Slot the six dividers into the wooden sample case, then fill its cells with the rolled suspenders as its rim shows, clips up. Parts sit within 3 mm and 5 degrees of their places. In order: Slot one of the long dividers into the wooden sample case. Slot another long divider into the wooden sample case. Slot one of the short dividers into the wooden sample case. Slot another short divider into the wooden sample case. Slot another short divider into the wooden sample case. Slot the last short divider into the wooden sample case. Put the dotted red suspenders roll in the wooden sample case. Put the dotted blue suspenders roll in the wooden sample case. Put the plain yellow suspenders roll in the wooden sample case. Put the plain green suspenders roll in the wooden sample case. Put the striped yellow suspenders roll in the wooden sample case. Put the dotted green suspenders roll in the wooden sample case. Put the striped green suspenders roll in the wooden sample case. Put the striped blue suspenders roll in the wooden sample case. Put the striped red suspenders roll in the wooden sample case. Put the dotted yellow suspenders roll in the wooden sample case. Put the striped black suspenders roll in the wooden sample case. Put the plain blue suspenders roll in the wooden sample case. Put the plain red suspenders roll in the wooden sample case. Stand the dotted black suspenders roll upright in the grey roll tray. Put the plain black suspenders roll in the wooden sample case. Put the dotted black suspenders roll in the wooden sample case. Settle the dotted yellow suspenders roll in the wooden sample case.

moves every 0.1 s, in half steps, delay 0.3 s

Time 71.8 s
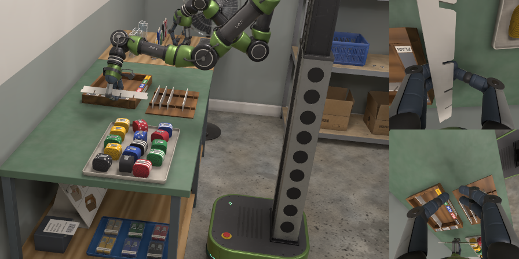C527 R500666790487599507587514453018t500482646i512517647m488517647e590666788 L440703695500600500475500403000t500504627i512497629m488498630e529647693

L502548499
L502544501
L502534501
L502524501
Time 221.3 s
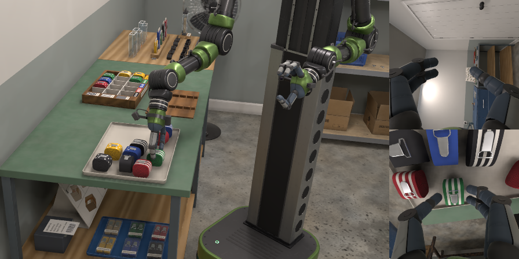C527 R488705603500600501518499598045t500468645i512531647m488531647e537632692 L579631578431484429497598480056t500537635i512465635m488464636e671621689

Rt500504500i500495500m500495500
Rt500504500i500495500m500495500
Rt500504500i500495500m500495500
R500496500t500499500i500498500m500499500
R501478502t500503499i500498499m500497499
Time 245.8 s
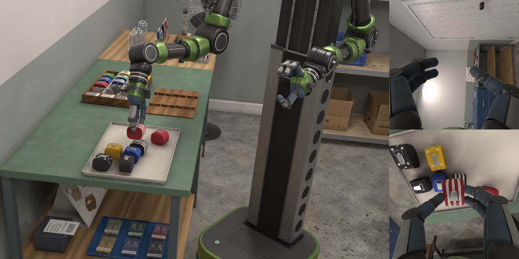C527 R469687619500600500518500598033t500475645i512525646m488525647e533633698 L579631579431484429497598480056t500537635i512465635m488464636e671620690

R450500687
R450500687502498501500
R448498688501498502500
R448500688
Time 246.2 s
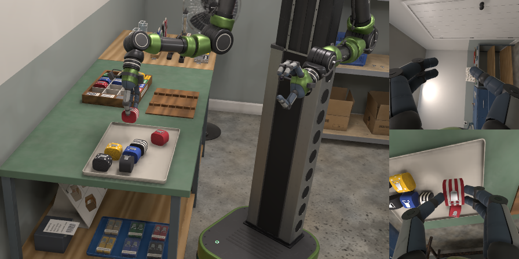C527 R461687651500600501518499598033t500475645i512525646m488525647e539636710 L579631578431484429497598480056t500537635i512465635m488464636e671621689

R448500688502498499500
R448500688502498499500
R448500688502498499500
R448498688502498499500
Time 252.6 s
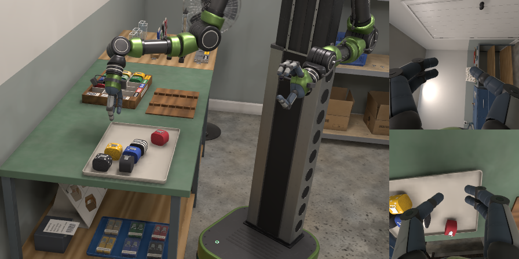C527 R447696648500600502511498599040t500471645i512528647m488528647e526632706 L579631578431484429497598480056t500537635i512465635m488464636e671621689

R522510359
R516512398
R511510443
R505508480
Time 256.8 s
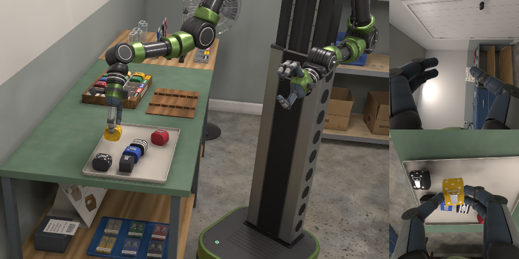C527 R451688616496600498501502600033t500474645i512525647m488525647e519626689 L579631578431484429497598480056t500537635i512465635m488464636e671620690

R474492686507414540500
R476492684515410544500
R477492679523408545500
R479492674532408547500
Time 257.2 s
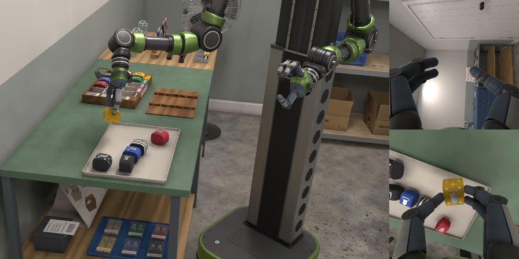C527 R446686646481598490461502592033t500474645i512525647m488525647e527633705 L579631579431484429497598480056t500537635i512465635m488464636e671620690

R480494670542412546500
R479494666550414544500
R478496664558416535500
R476496665566418527500
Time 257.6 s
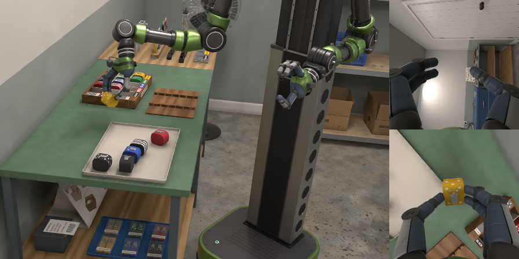C527 R442684676461591486423476559033t500474645i512525647m488525647e533635713 L579631578431484429497598480056t500537635i512465635m488464636e671621689

R475498665571418515500
R473500666574418504500
R471502668572418490500
R470502671569418478500
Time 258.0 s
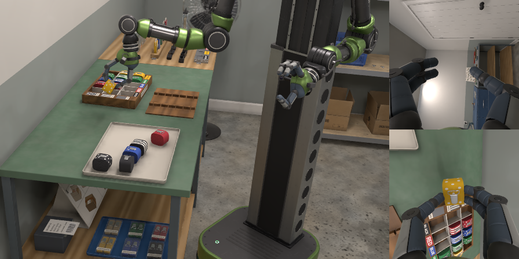C527 R438684704448585492415448504033t500474645i512525647m488525647e537636717 L579631579431484429497598480056t500537635i512465635m488464636e671621689

R470504677562416468500
R467504682554416462500
R468504686544416458500
R467506688533420457500
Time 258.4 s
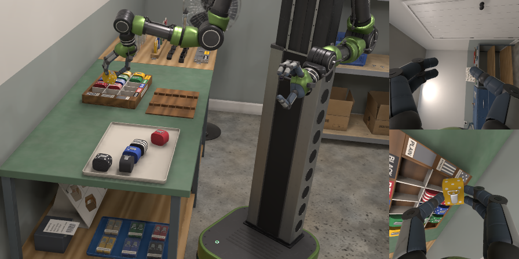C527 R433684733454589502425462446033t500474645i512525647m488525647e533635719 L579631578431484429497598480056t500537635i512465635m488464636e671621689

R467508690521424459500
R467512684511432459500
R474516655501446460500
R480518618494462464500
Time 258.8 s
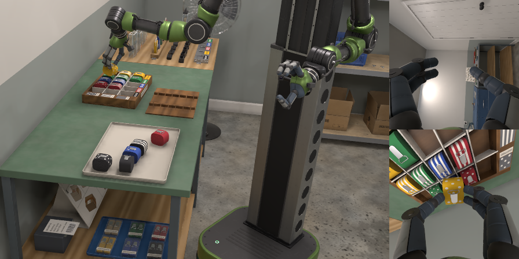C527 R428686764475597505456493411033t500474645i512525647m488524647e521631725 L579631579431484429497598480056t500537635i512465635m488464636e671621689

R487514570493478475500
R495510533
hold
hold
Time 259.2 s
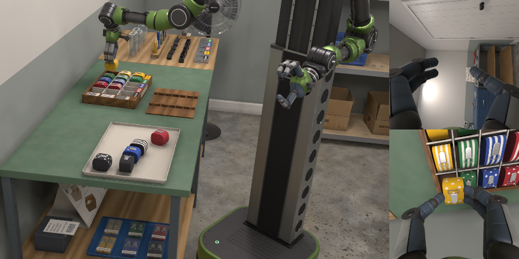C527 R424689788496600500483499401033t500474645i512525647m488524647e505621738 L578631579431484429497598480056t500537635i512465635m488464636e671621689

hold
hold
hold
hold
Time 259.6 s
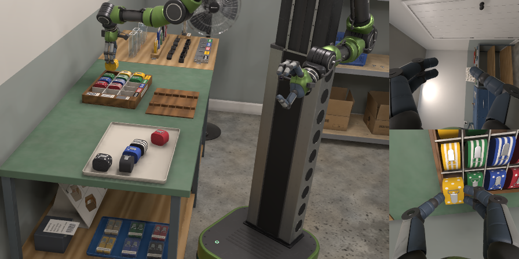C527 R424690791500600499486499401033t500474645i512525647m488524647e500617741 L579631579431484429497598480056t500537635i512465635m488464636e670621690

R502518499498500501500
R502536499497498503500
R502554499
R501560502
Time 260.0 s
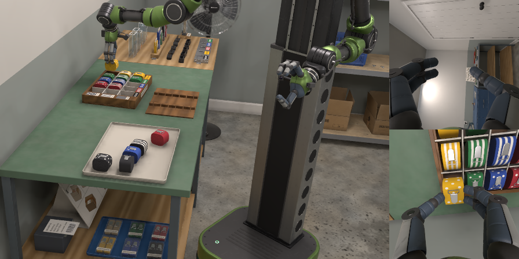C527 R424691791500600499486499401033t500474645i512525647m488524647e500617741 L578631579431484429497598480056t500537635i512465635m488464636e671621689

R502550499
R504534499
R502516499
R502504499500500500500
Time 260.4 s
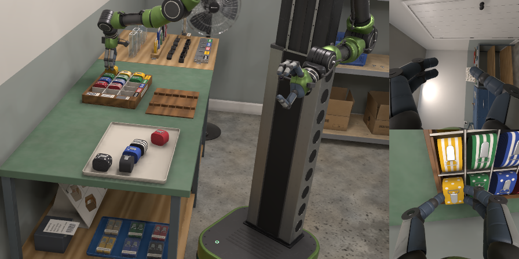C527 R424700791499600497487497401033t500474645i512525647m488524647e498615743 L579631579431484429497598480056t500537635i512465635m488464636e670621690

hold
R504498499
hold
hold
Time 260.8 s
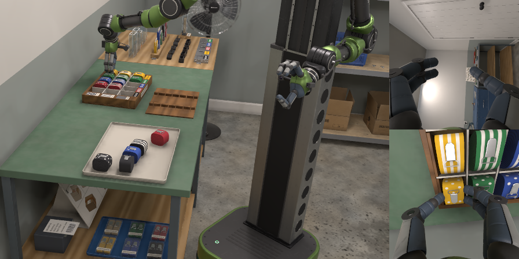C527 R424703791499600497487497401033t500474645i512525647m488524647e495613744 L579631579431484429497598480056t500537635i512465635m488464636e670621690

R502498499
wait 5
R503498497
hold
hold
hold
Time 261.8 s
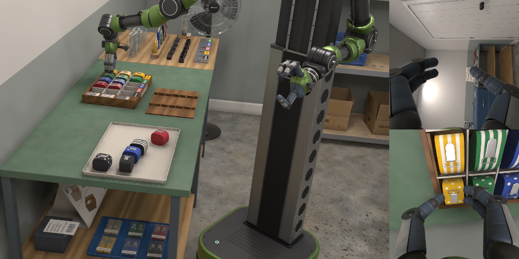C527 R424703791499600497487497401033t500474645i512525647m488524647e495613744 L579631579431484429497598480056t500537635i512465635m488464636e670621690

Rt500507498i500494498m500494498
Rt500502500i500498500m500498500
Rt500499500i500501500m500501500
Rt500498500i500503500m500503500
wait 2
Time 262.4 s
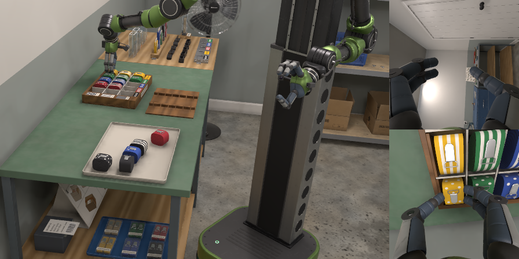C527 R424703791499600497487497401034t500473645i512525646m488524647e495613744 L579631579431484429497598480056t500537635i512465635m488464636e670621690

hold
R504492499i500502500m500502500
R504484499
R504472499i500501500
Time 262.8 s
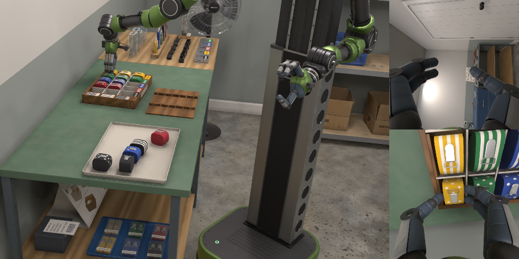C527 R424703791499600497487497401038t500471645i512527646m488526647e495613744 L579631579431484429497598480056t500537635i512465635m488464636e670621690

R503462497501502502500m500502500
R505458482505506509500m500501500
R515460458507514517500
R530466410507532525500
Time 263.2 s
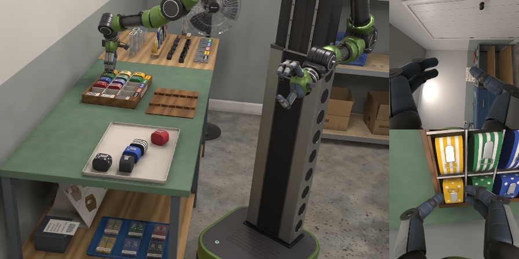C527 R424701791499600497487497401039t500471645i512528646m488528647e497615743 L579631579431484429497598480056t500537635i512465635m488464636e671621689

R546474364505550532500
R555482330498568536500
R560488318490580536500m500499500
R560492318477590538500
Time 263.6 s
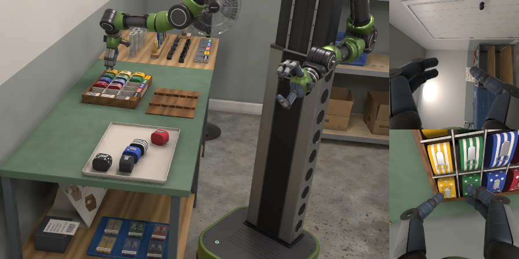C527 R425695785491600501479499402040t500471645i512528646m488528647e506623737 L579631579431484429497598480056t500537635i512465635m488464636e670621690

R559496321467594537500
R557496328458596535500
R554496333450594529500
R554496339441594521500
